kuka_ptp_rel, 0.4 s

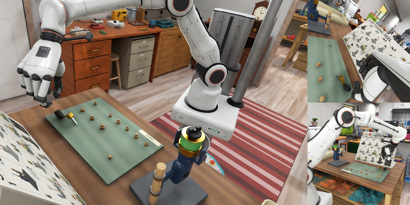R joints 50 33 74 19 78 -111, 601 -416 96, 3 1 -100, 92 40 3, 18, tips 24 39 155, 24 95 156, 9 62 105, -14 57 93, -30 56 84. Torso joints 440. Base. Camera 1015 96 520, -79 -30 -53, -43 89 15

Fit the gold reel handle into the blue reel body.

PTP_REL {A1 0.01, A2 -1.61, A3 2.68, A4 1.12, A5 -2.63, A6 1.98}
GRIP(17.5)
